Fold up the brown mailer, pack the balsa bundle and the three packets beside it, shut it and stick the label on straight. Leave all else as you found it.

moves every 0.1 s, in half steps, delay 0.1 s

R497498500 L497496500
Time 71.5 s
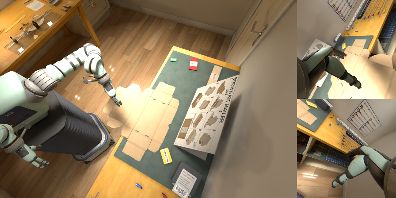C565 R362673258500600500563500422080t513490603i518589604m503590605e309605217 L442671331500600500437500578081t513510603i518411604m503411605e398660408

B500503502
B501510507
B503520513
B504530520
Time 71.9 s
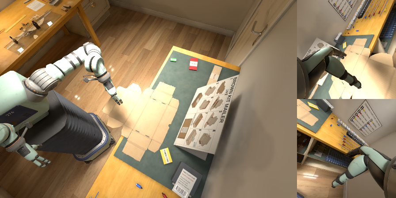C565 R366673261500600500565500424080t513490603i518589604m503590605e315605219 L445670336500600500435500576081t513510603i518411604m503411605e400660412

B505539526
B505547531
B506554535
B506559539
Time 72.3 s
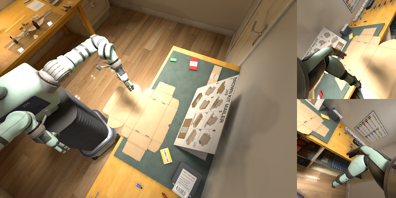C565 R389673279500600500571500430080t513490603i518589604m503590605e342605233 L461671361500600500429500570081t513510603i518411604m503411605e408660433

R498496503 B506563541
B506566542
B507566543
B507564543
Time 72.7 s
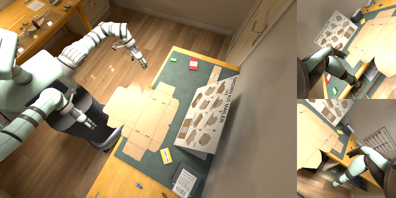C565 R417673308499600500580500440080t513490603i518589604m503590605e376605255 L478671399500600500420500560081t513510603i518411604m503411605e415660462

B506562541
B506557538
B506552534
B505545529
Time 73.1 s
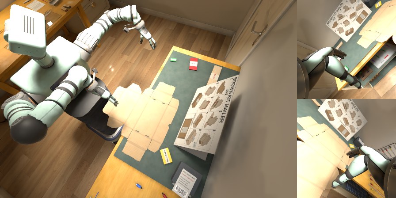C565 R437673334499600499586500449080t513490603i518589604m503590605e398605273 L487671430500600500414500551081t513510603i518411604m503411605e418660483

B504536524
B503527518
B502517511
B501507505
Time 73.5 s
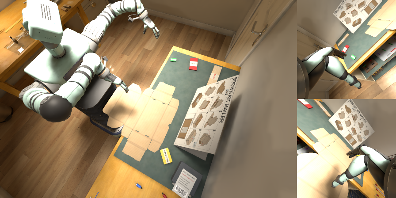C565 R449673352499600499589500455080t513490603i518589604m503590605e417605291 L492671452500600500411500545081t513510603i518411604m503411605e420659503

hold
hold
hold
hold
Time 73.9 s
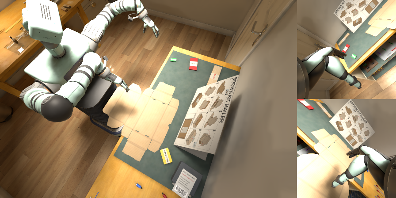C565 R448673351500600500589500455080t513490603i518589604m503590605e417605292 L491671451500600500411500545081t513510603i518411604m503411605e420660503

hold
hold
hold
hold
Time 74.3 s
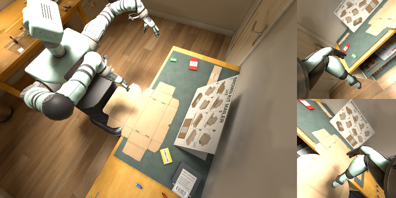C565 R449673352500600500589500455080t513490603i518589604m503590605e417605292 L492671452500600500411500545081t513510603i518411604m503411605e420660503

hold
R493500502503500502500
R488506506508502509500
R480510510516506515500e504520488
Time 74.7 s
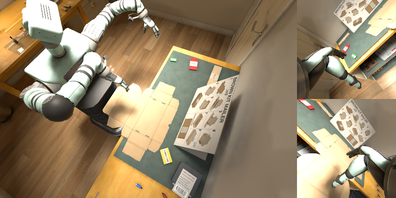C565 R447674352496600503589504455080t513490603i518589604m503590605e418607291 L492671452500600500411500545081t513510603i518411604m503411605e420660503

R470514512522508520500e502522478
R462516516529508528500e502534471
R454514523537512534500e500540464
R448508528542516540500e499550459
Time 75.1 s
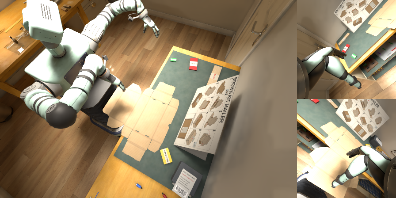C565 R440677356480596521583528452080t513490603i518589604m503590605e418611287 L492671452500600500411500545081t513510603i518411604m503411605e420660503

R443500534550518547500e496560454
R440486537556522551500e490566451
R441470540561528558500e485574448
R446450539566532564500e477582444
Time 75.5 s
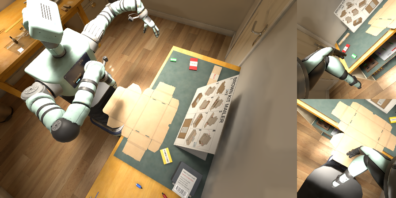C565 R426674367455562564552577463080t513490603i518589604m503590605e416627275 L492671452500600500411500545081t513510603i518411604m503411605e420660503

R458430531573538569500e466588443
R475412519573542575500e458586447
R494398501576546582500e448592449
R519388479578550586500e437596451
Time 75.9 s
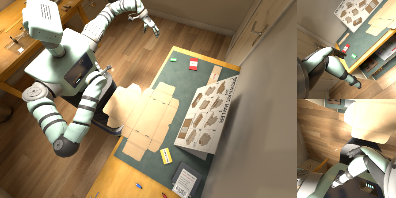C565 R421654373466492594494600506080t513490603i518589604m503590605e407645263 L492671452500600500411500545081t513510603i518411604m503411605e420660503

R543388452577552590500e428596456
R565400424577552596500e417592460
R581422393578552602500e408586469
R591450368577550603500e400580475
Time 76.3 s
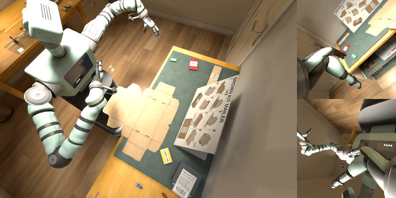C565 R437631356531440574449555566080t513490603i518589604m503590605e389663254 L492671452500600500411500545081t513510603i518411604m503411605e419660503

R591480348575548602500e397570483
R581506338575548596500e396560490
R567528336571548588500e401550497
R550546341563546582500e409540503
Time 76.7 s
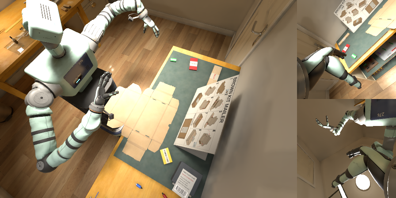C565 R457631320590461521468475591080t513490603i518589604m503590605e367674251 L492671452500600500411500545081t513510603i518411604m503411605e419660503

R528562354555542576500e414534506
R505576370551536575500e416528510
R484586391545528573500e422520513
R466588413541522570500e426514513
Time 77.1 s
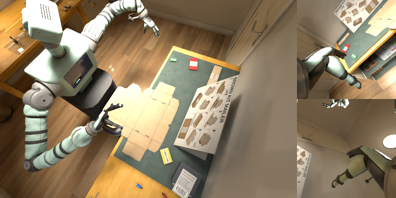C565 R460650290598516490518438576080t513490603i518589604m503590605e348677251 L492671452500600500411500545081t513510603i518411604m503411605e420660503

R452586435540514566500e431510514
R440578456536508561500e435502515
R433568473533502559500e441494514
R430556486529498553500e447488512
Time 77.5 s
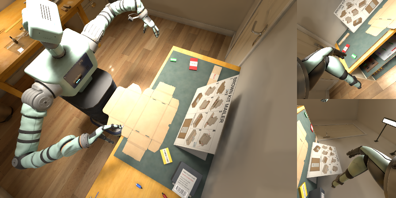C565 R447669280579562496553437556080t513490603i518589604m503590605e333677254 L492671451500600500411500545081t513510603i518411604m503411605e420660503

R430546499527494547500e451484510
R431534507524492541500e460482509
R437522512520490536500e464482507
R443516514518490529500e469482507
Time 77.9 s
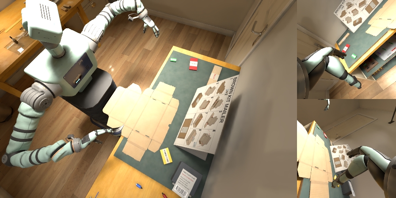C565 R432678281556582513569446549080t513490603i518589604m503590605e324674257 L492671451500600500411500545081t513510603i518411604m503411605e420660503

R451510515516490525500e474482505
R459504514512490520500e482486504
R467500510509492515500
R477498507505494509500
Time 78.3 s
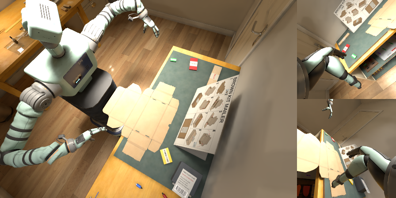C565 R423680284541588524573452549080t513490603i518589604m503590605e319671258 L492671451500600500411500545081t513510603i518411604m503411605e420660503

R486498505504496505500
hold
hold
hold
hold
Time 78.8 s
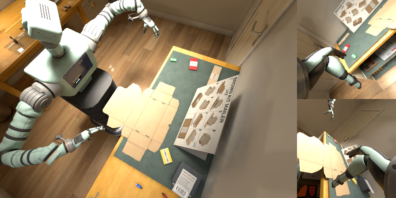C565 R421680285539588526573453549080t513490603i518589604m503590605e318670258 L492671451500600500411500545081t513510603i518411604m503411605e420660503

hold
R497494500
hold
hold
R495502504501500498500m500499500 L499500494500502500500
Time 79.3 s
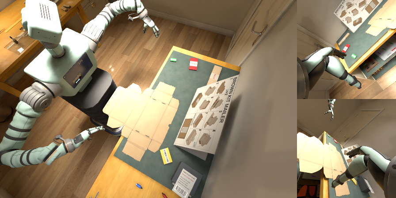C565 R421680285539588526573453549080t513490603i518589604m503590605e318670258 L492671451500600500411500545081t513510603i518411604m503411605e420660503

R483530515506490492500t500506501i500494501m500494500 L502510461496516499500
R471560528512480484500t500511501i500489501m500488500 L506518424492532497500
R470572535516476480500t500511501i500488501m500488500 L509522408492540497500
R475574542516474480500t500512500i500489500m500488500 L510526406492540497500
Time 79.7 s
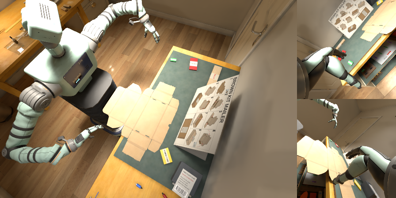C565 R416691291544581538562442553067t513499605i518579606m503579605e315686268 L493675437500600496422503562081t513510603i518411604m503410605e427660501

R483572545519472482500t500512500i500489500m500488500 L510526406490540497500e560510476
R487568546520472480500t500511500i500490500m500489500 L510524406490540497500e561512474
R490568548520472480500t500511500m500496500 L511524407491540495500e562512470
R491568551520470480500t500501500i500499500m500499500 L510524406491540495500
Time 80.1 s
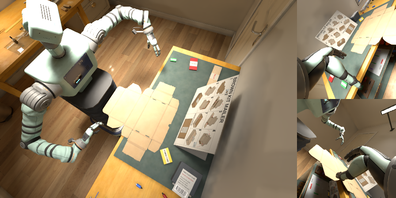C565 R414707302546566559539425553042t513512605i518567606m503567605e317701281 L496682416500600490444508582081t513510603i518411604m503410605e441661495

R489568550520470480500t500503500i500496500m500498500 L510526406490540497500
R490564545519474482500t501517496i500486497m500491498 L510526406490540497500e566544445
R495538529510484490500t500501500i500499500m500498500 L510524406488540496500
R498510509t500496500 L510524406488540496500
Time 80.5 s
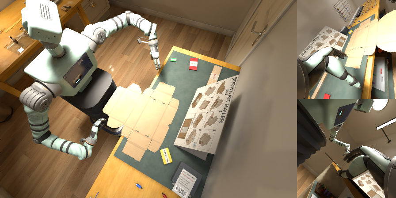C565 R412719311542552575520415548027t513521603i518559604m503563604e323708287 L498687398498599485468514594081t513510603i518411604m503410605e452665487

L510524406491540495500
R497498498500500500500 L508524405491540495500
Rm500501500 L508524402490540497500
L509526403491538495500
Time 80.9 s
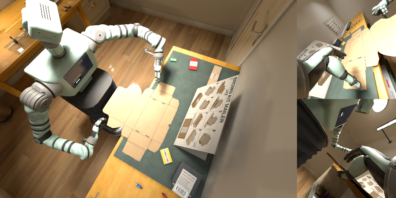C565 R412720312541552575519415548039t513513604i518565606m503565605e324709287 L501694374494598479502521598081t513510603i518411604m503410605e468678463

R499496502 L510526406491538495500e535534393
L510524406491540495500e530526387
L510524406491540495500
L510528409491536495500
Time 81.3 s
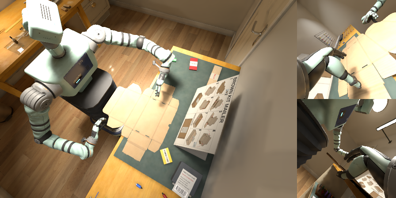C565 R412720312541552575520415548040t513513604i518565606m503566605e324709287 L504701353489596475532527591081t513510603i518411604m503410605e475683439

R497498500 L514540414495524496500
L516546424497512498500
L509530456
L500508487500500497500
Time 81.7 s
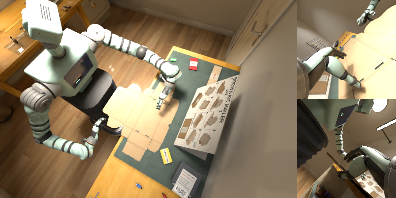C565 R412720311541552575520415548040t513513604i518565606m503566605e323709287 L507709338486596474543530585081t513510603i518411604m503410605e476683421

hold
hold
hold
hold
R500498500 L497496500
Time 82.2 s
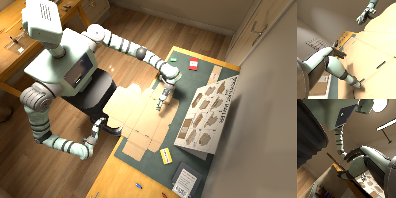C565 R412720312541552575519415548040t513513604i518565606m503566605e323709287 L507709338487596474543529586081t513510603i518411604m503410605e476683420

L499494502
L498494503
hold
hold
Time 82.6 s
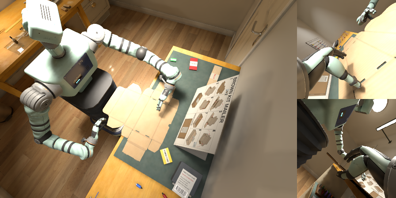C565 R412720312541552575519415548040t513513604i518565606m503566605e324709287 L507709338487596474543529586081t513510603i518411604m503410605e476683421

hold
Lt504498501i500498499
Lt528480501i501489495m500493499
Lt548454491i502481490m500482495
Lt545432474i504472480m500473490
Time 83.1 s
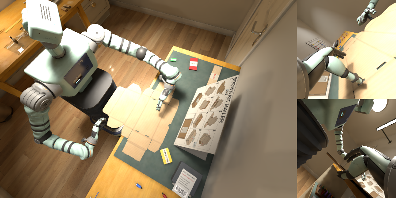C565 R412720312541552575519415548040t513513604i518565606m503566605e324709287 L507709338487596474543529586079t540494604i519402600m503403604e476683421

Lt514424461m500474487
Lt488442467m500479486
hold
Li501496496m500494494
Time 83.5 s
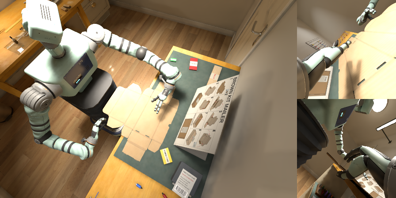C565 R412720312541552575519415548040t513513604i518565606m503566605e324709287 L507709338487596474543529586027t554418565i522383586m503374589e476683421

Lt493495498m500497497
R506498515 L499512502i501497497
R519496538 L499536502i500498497
R527494554 L499552502i500498497
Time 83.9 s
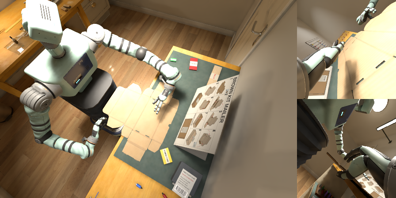C565 R414720315541552575519415548040t513513604i518565606m503566605e325710289 L507713338487596474543529586025t547413563i522380583m503371585e475685420

R529494558502500501500 L500558503
R526486551505500504500 L500556503i500500499
R523468538510500510500 L499552502
R521438522519500518500 L497544500
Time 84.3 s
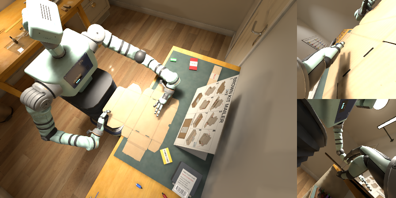C565 R420717326538550578523414545040t513513604i518565606m503566605e329714292 L507726338487596474543529586025t547413563i522380581m503371586e472689417

R521408499532502525500 L498534499
R528394484539504531500 L498528499m500499499
R537394475540506534500t499501500 L499526502i500499500m500500499
R550398468540508534500t499502500 L499524502
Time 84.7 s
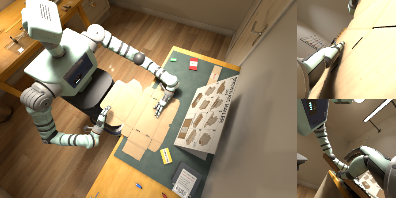C565 R427695324530536588544413521042t513511604i518565606m503566605e334712285 L507732338486595472542531585029t547412562i522376576m503366580e471690415

R564408461540510534500t500503500 Lm501503504
R574418457540512534500t500504500e558494471 Li500506507m501505506
R583430453537514534500t500505500e561494477 Li500507509m501505507
R591442449536516535500e561482467 Li500507509m500506507
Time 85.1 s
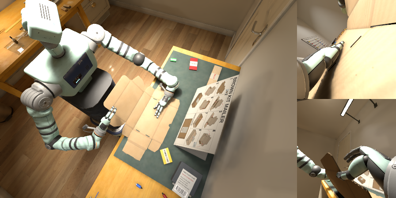C565 R442676315530518594566426493042t512511604i518565606m503566605e347709277 L507733338486594470542533585029t547412561i523375576m504366579e471690414

R595454447534516534500t500505500e559470457 Lt500501502i500506508m500507508
R599470445533518536500e558462454 Li500508510m500507508
R603484443532518537500e557456453 Li500509510m500507508
R604500442528514539500 Lt500501502m500508508
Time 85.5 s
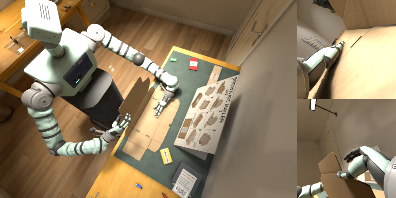C565 R464669303537503593582451469040t512513605i518565606m503566605e360701268 L507733337486594470542533584028t547413562i523376577m504367581e471690414

R604514444521508542500 Li499509510m500508508
R603528446520506543500t500503500 Lt501501502m500508507
R599544448520504543500e576460491 L498516503t500501501i499509510
R594556451520504543500 Lt499501501i499510511m500507506
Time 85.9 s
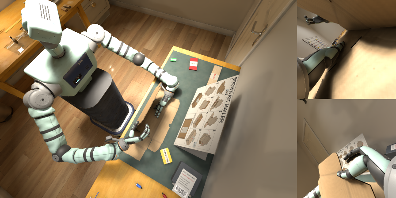C565 R487676292539500592591485462039t513514605i518565606m503566605e377691262 L507733337485594470542533584028t547413562i523377578m504368580e471690414

R588568455518504542500e579474516 Lt498500502m500510509
R564556466513502533500t500501500e564482519 Lt496500502i500511512m500510510
R529526485506502518500e529490508 Lt500501502i500512512m500510511
R506506495e506496499 Li500512513m500510511
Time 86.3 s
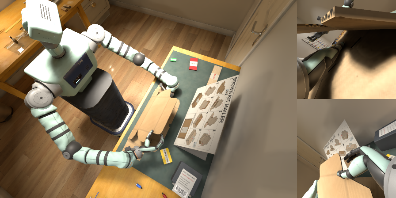C565 R500686285539498592592510461038t513514605i518565606m503566605e389687265 L507733337485594470542534584028t547413562i523377578m504368580e471690414

Rt500501499e500498500 Lt496500502i499513513m500510512
R484484508493502492500t500500499 Lt500501501m500511512
R453456524486502476500 Lt501502501i500514514m501511513
R430440534483500466500 Lt500501500i500514514m501512513
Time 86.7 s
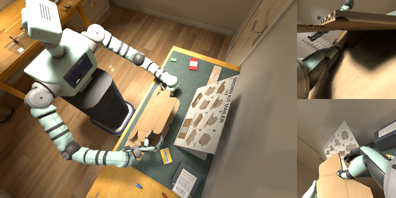C565 R495682287541500591591500459038t513514604i518565606m503566605e384689264 L507732337485594470542534584028t546413563i522377579m503369581e470690414

R421440540481498462500 Lt500501500i500515514
R416448543481498462500t499500500 Lt501501500i499516514m501513513
R412460545482498461500 Li499516514m501513514
R410472547481496460500t499499501 Lt501500500m501514514
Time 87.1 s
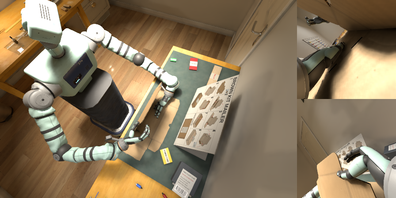C565 R476671297541502591587469462039t513514604i518565606m503566605e368697265 L507732337485594469542534584028t546414563i522378579m504369583e470690414

R409484548480494461500 Lt499499500
R409496551477490464500e446550547 Lt498498500i500515514m501513513
R409508551474484465500e449542546 Lt499498500i500516514
R412520551471482465500 Lm501513513
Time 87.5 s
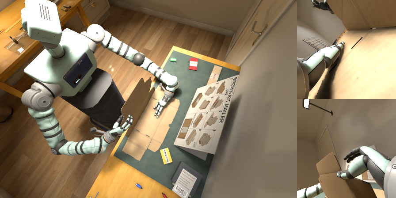C565 R456670307537508593577441475040t512513605i518565606m503566605e355707274 L507732337485594469542534584026t546413563i523379580m504369583e470690414

R412528551470484467500 Lt501500500m501514514
R434524540477488474500 Li499516515
R471512518490492487500 Lm500515515
Lt501500500i499517515
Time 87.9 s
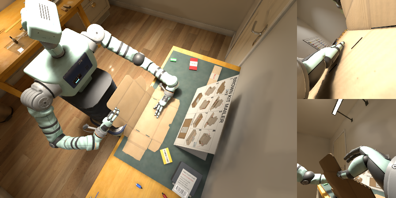C565 R442675315532517593566425491040t512513605i518565606m503566605e347712282 L507732337485594469542534584026t547413563i522379580m503369584e470690414

Li500517515m501516515
Lt499500500
hold
Li499517515m501517515
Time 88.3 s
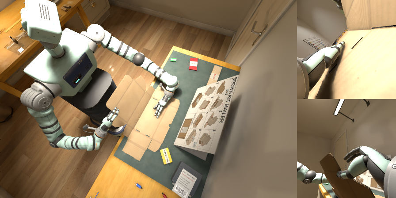C565 R442676315531517594566425492040t512513605i518565606m503566605e348712282 L507732337485594469542535584026t546413563i523379581m504370584e470690414

Lm501517515
Li499517515m501517515
Lm501517515
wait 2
L501490506
L501458506m501517516
R500498503 L503442502511498496500i500516511m501514512
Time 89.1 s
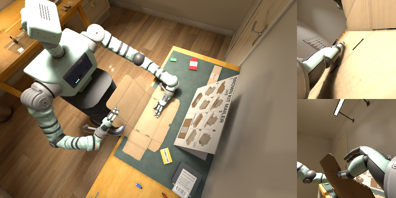C565 R442676315531517594566425492040t512513605i518565606m503566605e348712282 L507729337486594470542533585019t546413563i522386589m504377592e472689416

L504434498510492497500i500508505
L502442494511474499500i500491493m499491492
L502460491514456501500i500486489m499485487
L506468489515448504500i500488490m499486487
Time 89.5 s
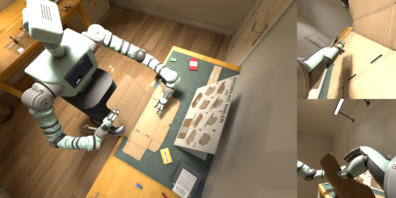C565 R442676315531517594566425492040t512513605i518565606m503566605e347712282 L508717336490597477529525592014t546413563i522392593m504382596e474687422

L507470488515446504500i500492493m500493493
L508472486516446502500i501495495m500497497
L509472485516444502500i501496496
R499498502 L509470485515444504500
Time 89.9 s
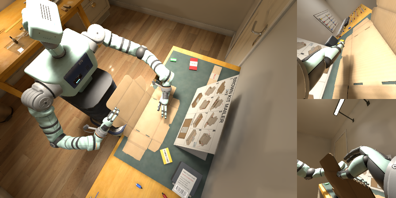C565 R442676315531517594566425492040t512513605i518565606m503566605e347712282 L511711333496599486488513598025t546413563i522381583m504371586e476683425

L508470483515446504500i500499499m500499499
L509472485516446502500
L509472485516444502500m500499498
L509470485515444504500
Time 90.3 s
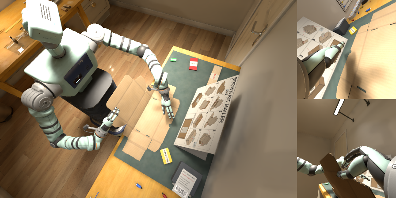C565 R442676315531517594566425492040t512513605i518565606m503566605e347712282 L513706330497600497448501585026t546413563i523379581m504370585e479676418

L510472487515450504500
L503482492510470500500m500499498
Lm500499498
L499498502500498500500m500499499
